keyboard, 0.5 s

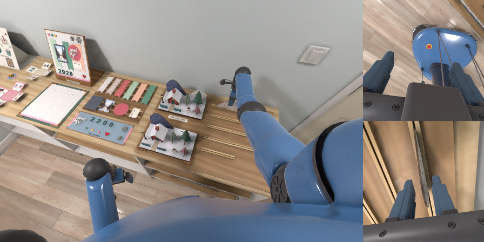R 316 750 628, 0 100 0, 30 0 96, 30. L -285 742 141, 1 100 0, 98 -1 22, 94. Base. Camera 841, 0 84 54, 100 0 0

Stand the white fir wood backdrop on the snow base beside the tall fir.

R> x30
